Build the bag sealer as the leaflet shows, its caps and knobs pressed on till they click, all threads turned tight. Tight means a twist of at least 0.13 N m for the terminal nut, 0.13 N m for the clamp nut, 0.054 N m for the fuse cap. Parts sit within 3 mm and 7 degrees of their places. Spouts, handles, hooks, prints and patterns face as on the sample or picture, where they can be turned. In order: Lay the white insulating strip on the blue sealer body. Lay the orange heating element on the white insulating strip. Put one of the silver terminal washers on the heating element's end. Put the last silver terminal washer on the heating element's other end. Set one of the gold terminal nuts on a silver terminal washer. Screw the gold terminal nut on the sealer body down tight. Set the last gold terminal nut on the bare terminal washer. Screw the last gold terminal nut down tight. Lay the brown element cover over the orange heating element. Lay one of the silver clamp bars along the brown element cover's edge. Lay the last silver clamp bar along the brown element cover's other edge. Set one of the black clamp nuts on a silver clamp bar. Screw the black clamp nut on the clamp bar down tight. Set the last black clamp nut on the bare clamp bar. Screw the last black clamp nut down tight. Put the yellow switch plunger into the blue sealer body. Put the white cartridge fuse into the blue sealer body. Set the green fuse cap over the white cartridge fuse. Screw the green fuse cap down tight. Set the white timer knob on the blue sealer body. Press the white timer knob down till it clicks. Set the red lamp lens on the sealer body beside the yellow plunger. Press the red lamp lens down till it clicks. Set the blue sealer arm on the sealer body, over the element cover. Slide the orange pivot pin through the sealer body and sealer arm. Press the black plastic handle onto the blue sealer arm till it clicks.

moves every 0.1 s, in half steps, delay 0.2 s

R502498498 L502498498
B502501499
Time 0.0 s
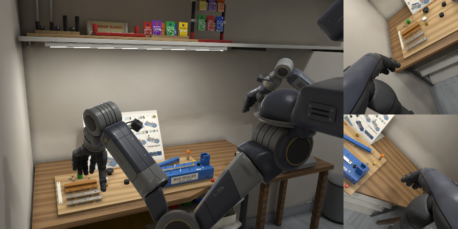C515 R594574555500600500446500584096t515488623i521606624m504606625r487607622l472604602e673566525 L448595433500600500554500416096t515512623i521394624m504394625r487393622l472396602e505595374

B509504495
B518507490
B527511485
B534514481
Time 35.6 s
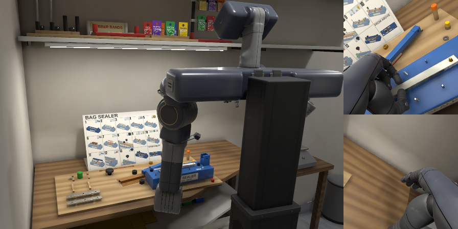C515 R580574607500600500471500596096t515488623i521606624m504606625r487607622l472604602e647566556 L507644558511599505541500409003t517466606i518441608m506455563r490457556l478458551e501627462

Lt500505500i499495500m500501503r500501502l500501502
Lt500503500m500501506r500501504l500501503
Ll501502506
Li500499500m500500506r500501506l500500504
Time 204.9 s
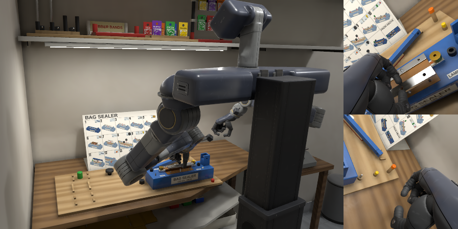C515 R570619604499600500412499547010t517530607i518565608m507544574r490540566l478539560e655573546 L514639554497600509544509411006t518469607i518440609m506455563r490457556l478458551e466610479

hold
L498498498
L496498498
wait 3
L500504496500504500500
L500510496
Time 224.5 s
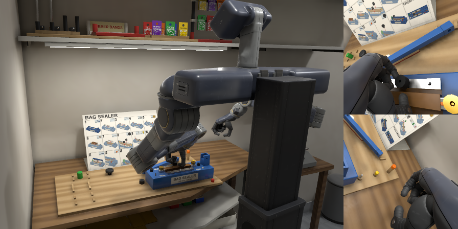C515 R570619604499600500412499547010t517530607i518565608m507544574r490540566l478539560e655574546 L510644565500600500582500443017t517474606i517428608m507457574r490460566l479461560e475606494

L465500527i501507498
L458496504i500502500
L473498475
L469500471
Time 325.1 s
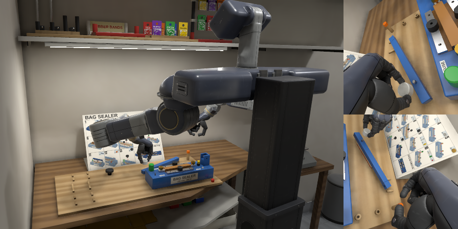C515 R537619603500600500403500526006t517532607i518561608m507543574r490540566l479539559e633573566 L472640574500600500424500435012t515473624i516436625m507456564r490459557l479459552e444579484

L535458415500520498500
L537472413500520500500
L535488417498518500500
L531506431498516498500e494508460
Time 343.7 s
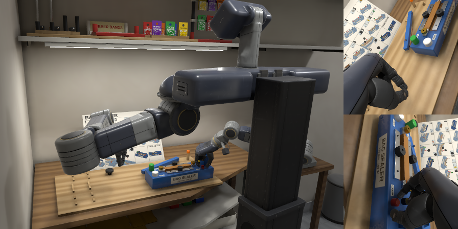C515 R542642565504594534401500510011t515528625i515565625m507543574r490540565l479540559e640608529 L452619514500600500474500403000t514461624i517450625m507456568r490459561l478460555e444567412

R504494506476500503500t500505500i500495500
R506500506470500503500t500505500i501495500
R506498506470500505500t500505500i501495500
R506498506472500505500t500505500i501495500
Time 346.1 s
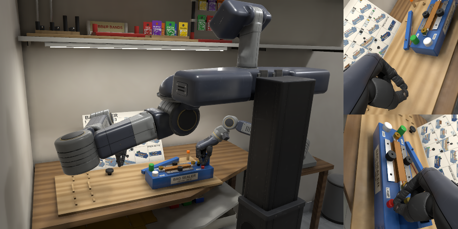C515 R542640566498600500401498510000t514542624i522548624m507544567r490542560l479540554e639606536 L452619514501600500474500403000t514461624i517450625m507456568r490459561l478460555e444567412

Rt507522492i503482492r500500499l500501499
Rt508522491i504481491m500501499r500500499
Rt508523490i504479489m500500499r500501499l500500499
Ri504479489m500500499r500501499
Rt507516494i502487494m500500497r500501498l500501498
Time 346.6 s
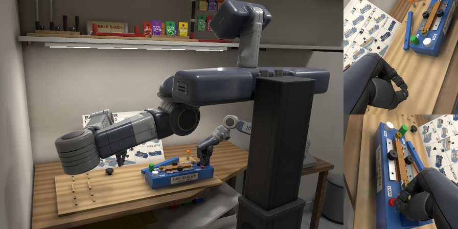C515 R543640565499600500401499510000t509544623i517549625m507545566r490542558l478541553e639606536 L452619514500600500474500403000t514461624i517450625m507456568r490459561l478460555e444567412

Rt506506498i501496499r500501498 Lt501498499i500499500
Rt506498501i499505502r500501498l500501498 Lt500510502i500484504m499501512
Rt504496501m500499501r500499500l501499501 Lt500529503i501467504m498494534r500501501l501501501
Rt504497501m500499503r500499502l501499502 Lt501542502i504454500m499458554r500500502l500500502
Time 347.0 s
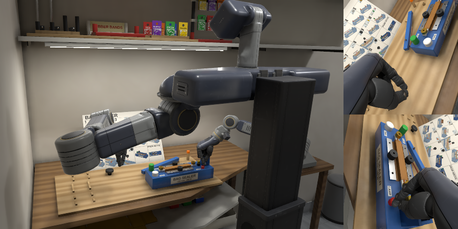C515 R543640565500600500401500510000t510550621i521545623m507545563r490543556l478542551e639606536 L452619514500600500474500403000t514461624i517448625m506456568r490459561l478460555e444567412

Rm500499504r500498503l501499503 Lt501541497i505461495m500444543r500500502l500500502
Ri500504502r500499503l501499502 Li506476495m500452521r500500502l500500502
Rm500500502l500499502 Lt500513497i504489497m502476503r500500502l500500502
Rt504497500i501504501 Lm501486500r500500502
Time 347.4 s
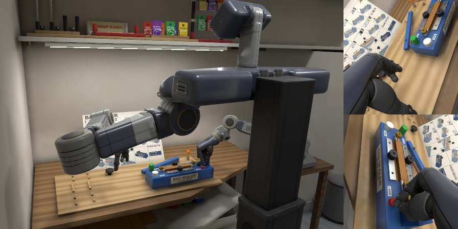C515 R543640565499600500401500510000t509548621i519546624m507544566r490542559l479541553e639606536 L452619514500600500474500403082t515505625i521402627m505413625r490459563l478460557e444567412

Ri501504501l500500501 Lr500500502l500500501
R502494498m500500501 L504500504500498500500t500495502i500505501m501506500r500501502l501501501
R502472498500502500500t503497501 L513504521500492502500t500486502i499512501m500511500
R504448502500504500500i501505502 L522510541500484502500t500484502i500513501m500511500
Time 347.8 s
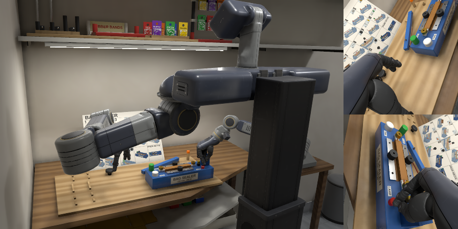C515 R543640565499600500401500510000t509547620i520546623m507544567r490541560l478540555e639606536 L452619514500600500474500403096t515512623i524394624m506394626r490459565l478460559e444567412

R511432518500506500500 L534514561500476500500t500489500i500510499m500511499
R523426537500508500500 L541518576500470500500i500510500m500512500
R536438559500510500500 L545518582500468500500i500511500m500512500
R545456574500510500500 L547520584502466500500t500498498i500512500m500512500
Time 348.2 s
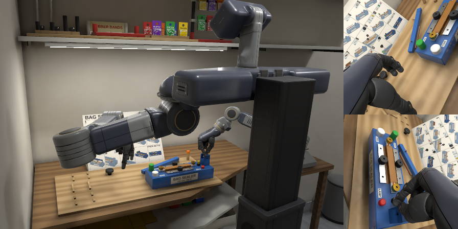C515 R545627568500600500401500514000t509547620i520546624m507544568r490541560l478540555e639603540 L458622525500600500488500401071t515496627i524410625m506410625r490460566l479461559e439567420

R547472578500510500500 L547520582502464500500t500491500i500511500m500512500
R545484574500510500500t502497501e512474512 L545520582500466500500t500489500i500511500m500507500
R538492561500508500500i501505502 L543522582500466500500t500489500i500505500m500505500
R530498549500506500500 L543524582502466502500t500490500i500504500m500503500e526534619
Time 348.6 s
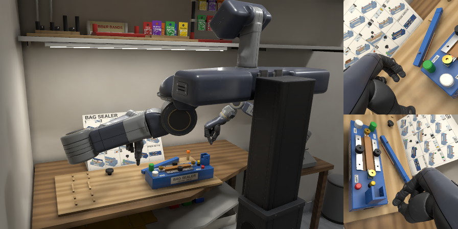C515 R554619585500600500402500522000t509547620i521547624m507544568r490541560l478540555e642596545 L468627543501600500514500401051t515491625i524424626m506425625r490460566l479461559e435575444

R521502535 L543524582502466502500t501500500m500501500e534526617
R513504521502502500500 L545526582502466500500t501496499i500504499m500504499r500500499l500500499e544522614
R508504508t502509496i501490496r500500501 L545526580502466500500t500496500i500501500m500501500l500500501e554518608
Rt503519491i503480490m500500499r500500499l501500499 L543528576500466500500t500495500i500502500m500502500l500500501e560514600
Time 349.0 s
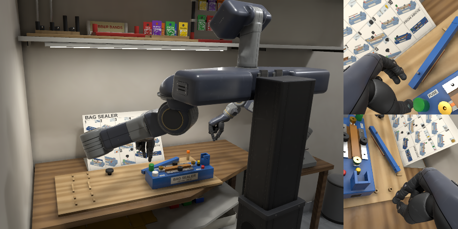C515 R560619595500600500403500525000t510545621i521551626m507544568r490541560l478540555e643593546 L477632563500600500539500408039t515483625i524430626m506429625r490460566l479461559e440583470

Rt504521489i503478488m500500497r500501498l500501498 L539530572500470500500t500490498i499504499m500504499r500499498l500500498e565508590
Rt504512494i503488493 L534528565502474500500t500497500i500500499m500501500r500500501l500500499e563504576
Rt504502500i504501501m500500497r500501497l500501498 L528528551502478500500t499500500i500497500m500498500r500500501l501500500
Rt503493504i503511505m500500497l500501498 L521526535502482500500l500500501
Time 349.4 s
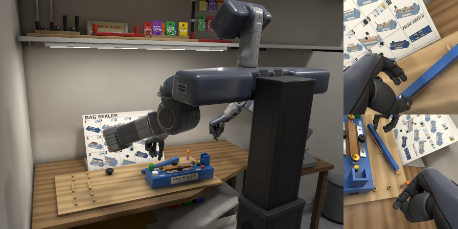C515 R561619596500600500403500526000t508553617i519538620m507544567r490542559l478541553e644593546 L486639580500600499560499420027t516475624i523433625m506433625r490459565l479461559e453586493

Rt503491505i503512505r499501498 L513522521502486500500i500498501l500500501
Rm500500499r499500500l501500500 L506518510502490500500
Rm500500502r500499502l501499502 L502510504
Rt501497501m500500503r500499503
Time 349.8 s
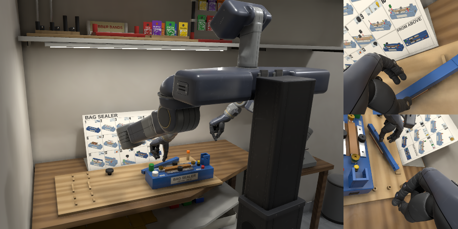C515 R561619596500600500403500526000t510548621i522547624m507544564r490543556l478542551e644593546 L491645587500600500570500429032t515477624i524429625m506430625r490460566l479461559e463587503

Rt501504498i500496498m500499504r500499503l500499502
Rt503515494i500483492m500500502
Rt504523489i504478488m500500499r500500499l500500499
Rt504516492i505483491m500500497r500501497l500501498
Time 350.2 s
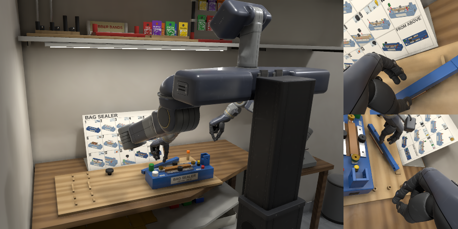C515 R561619596500600500403500525000t510546621i522549624m507544567r490542559l478541554e644593546 L491646588500600500571500430032t515477624i523430626m506429625r490460566l479461560e465587503

R498498496t504505498i505498499m500500497 L498498496
R496498496t503494503i503511505m500500497r500501497l500501498
Rt503491505i503514506m500500497r500501498
Rm500500499r500500501l501500500
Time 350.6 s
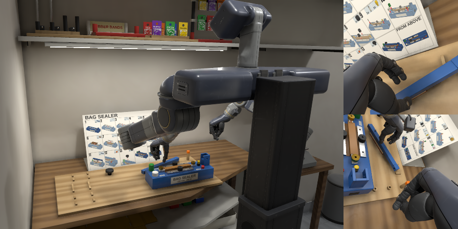C515 R561619596500600500403500526000t509552618i520539619m506545565r490542557l478542552e644593546 L491645588500600500571500430032t515477624i523430626m506429625r490460566l479461560e465587503

Ri499506502m500500502r500499503l501499502
Rt501499500i499500500m500499504l501499503
Rt502511495i501489495r500499502 L498510498
Rt503521490i504479489m500500501 L498528498
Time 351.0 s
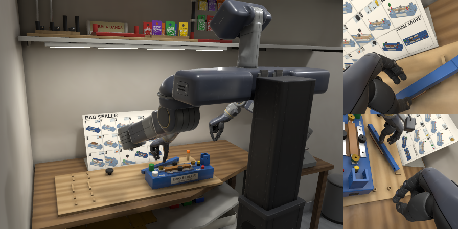C515 R561619596500600500403500525000t510544623i522552625m506545565r490542558l478541552e643593546 L491646588500600500571500430032t515477624i523430626m506429625r490460566l479461560e465587503

Rt503522489i502479488m500501498r500501499l500500499 L500536498
Rt503511495i502490495m500500497r500501497l500501498 L500534498
Rt504501501i505501501m500500497 L500520498
Rt503493504i503510504m500500497r500501498l500501498
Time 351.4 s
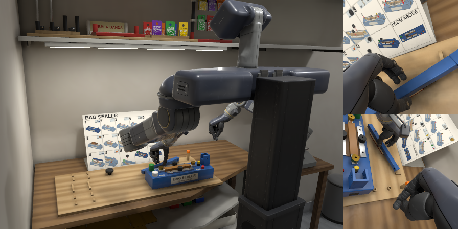C515 R561619596500600500403500526000t508554618i519539619m506545566r490542559l478541553e643593546 L490652588500600500571500430032t515477624i523430626m506429625r490460566l479461560e466590503

Rt502491504i503511504r499501498 L500500496
Rm500499500r500500501l501499500
Rt501495502m500499503r500499502l501499502 Lt500499500i500501500
Rr500499503l501499503 Lt500495500i500505500m500504500
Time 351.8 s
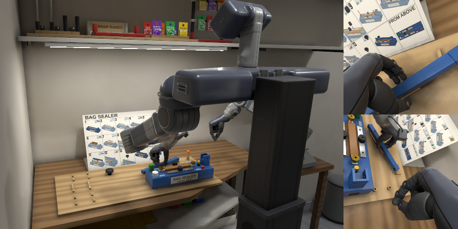C515 R561619596500600500403500526000t510548621i522548622m506545563r490543556l478542551e643593546 L491654588500600500571500430032t515477624i523430626m506429625r490460566l479461560e467591503

Rt502510497i501491496m500500503r500499503 Li500505500
Rt501496502i499505502m500499509r500498508l500498507 Lt500496500i500506500m500504500
Lt500496500i500506500m500504500
Ri496508503 Li500506500m500504500
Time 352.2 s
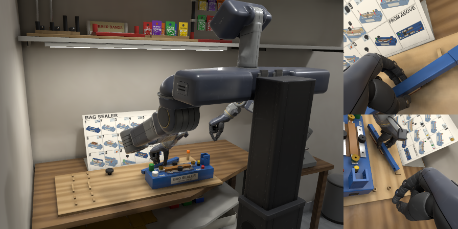C515 R561619596500600500403500526000t510548622i524547622m506544567r490542560l479541554e643593546 L491654588500600500571500430024t515473624i523434626m506433625r490460566l479461560e467591503

Rt501497501 Lt500499500i500501499m500504500
Rt502500500i498499500 Lt500501500i500500499m500504500
Rt502503499i498500499 Lm500502500
Rt503514495i500490495m500500498r500500498l501500498 Lt501488497i499508498m500504498r500500499l500500499
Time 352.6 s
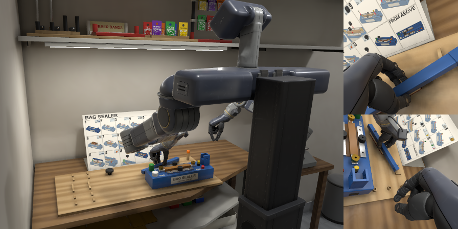C515 R561619596500600500403500526000t511541625i520555625m506543574r490540566l478539560e643593546 L491654588500600500571500430020t515472625i524437626m506437625r490460566l479461560e467591503

Rt504523490i502480490m500500497r500500497l501500497 Lt502477493i498512497m500508496r500500497l501500497
Rt504525487i503477488m500500497r500500497 Lt503470488i498515495m499511494
Rt504515493i503486494m500500497r500500497l501501497 Lt503471489m499511495r500500497
Rt506506498i503496499m500500497r500500497 L498498498i498515495r500500497l501500497
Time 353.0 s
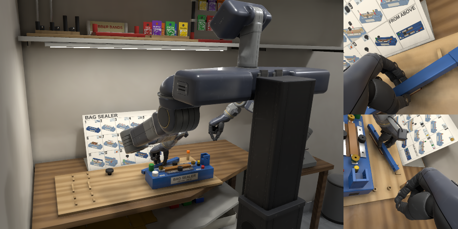C515 R561619596500600500403500526000t510546623i517552623m506543572r490540564l479539558e643593546 L491654588500600500571500430017t515470624i523439625m506438625r490460564l479461558e467591503

Rt505495502i500506502m500500497r500500497l501500498 L498496498m500512495
Rt502492503m500500497r500500497l500500498 L498490498r500500497e498488508
Rm500500497r500501498 L500482498r499500497l500500498e496486508
Rt503494502l500501499 L500474498
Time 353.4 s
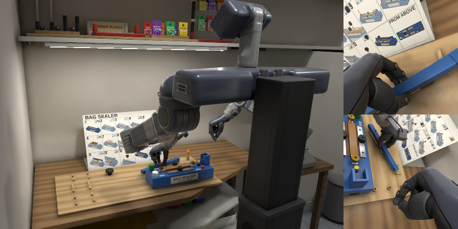C515 R561619596500600500403500526000t510551621i520548622m506544569r490540560l479540555e643593546 L491653588500600500571500430017t514470624i524439625m506438625r491460561l480461555e467591503

Ri500507503m500500499r499502500l500501500 L498470496t504473489r500499497l500499498
Rr499501501 L498474496
Rt503494502m500500501l500500501 L500486498
Rr500500501 Lr499499499l500499499
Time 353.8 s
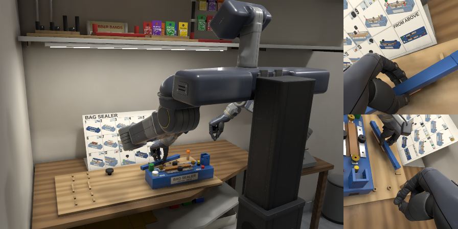C515 R561619596500600500403500526000t509550620i519549623m506544567r490541559l479541554e643593546 L490648588500600500571500430016t514470624i524439625m507438625r490460558l479460552e465588503

hold
hold
Rt502504498i502496498 L504486492500502500500t505473490i497515494r500499499l500499499
Rt503515493i503485493 L513468484500506500500
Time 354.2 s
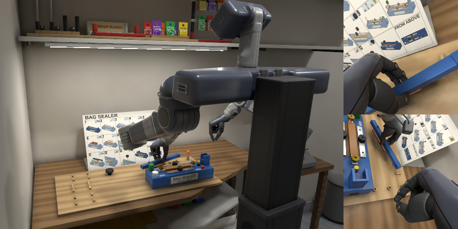C515 R561619596500600500403500526000t511544622i519555625m506544568r490541560l478540554e643593546 L491648588500600500571500430016t514469624i524439625m507438625r490459557l479459551e465588503

Rt504523489i504477488m500500498r500501498l500500499 L529452471500512500500
Rt503516493i498484492m500500497r500501497l500501498 L546442456500518500500
Rt502501500i500500501 L556440446500522500500e482486493
Rt504493503i502510505m500500497r500501497l500501498 L560444442500524500500e486484497
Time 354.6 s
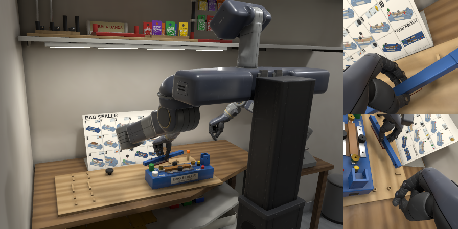C515 R561619596500600500403500525000t510555617i520544620m506544567r490542559l478540554e643593546 L495640584500600500566500425016t515470624i524439625m507438625r490458556l478458551e463587502

Rt503490504i502512506l500501498 L562450444498522500500e492486502
Rm500500499r499500500l501500500 L558456446498520500500e498488506
Rm500499501r500499502l501499502 L552466450500518500500e502494506
Rm500499503r500499503 L544480456500516500500e504498504
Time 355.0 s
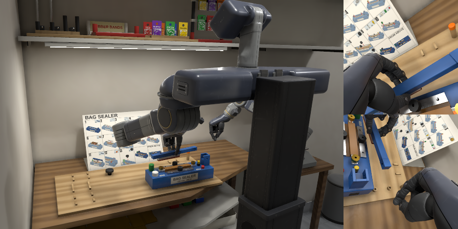C515 R561619596500600500403500526000t509550619i520550624m506545564r490543556l478542551e643593546 L509628572500600500552500415016t515470624i524439625m507438625r490458556l478458551e460584501

Rt502510496i501489495r500499503l501499502 L533494469498512500500
Rt504521491i502479489m500500501r500500501 L521508481498508500500
Rt504523489i502478488m500501498r500501499l500500499 L508512488
Rt504511496i502489495m500500497r500501497l500500498 L502504494
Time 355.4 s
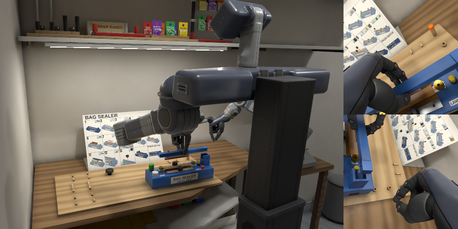C515 R561619596500600500403500526000t511547621i521552624m506544567r490541560l479540554e643593546 L518625564500600500543500410016t515470624i524439625m507438625r490458556l478458551e460584502

Rt506500501i503503502m500500497
Rt504491504i501513506m500500497r500501497l500501498
Rm500500499r500501499l500501499
Rm500500501r500500501l500500501 L498500498
